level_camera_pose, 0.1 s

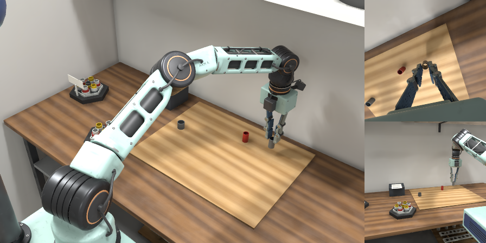R 304 813 1012, 5 100 5, 67 0 -74, 20. Base. Camera 907, 1 60 80, 100 -1 0
R576703503505600505567500426020 B500500500

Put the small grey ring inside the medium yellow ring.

R566696505505600505571500429016
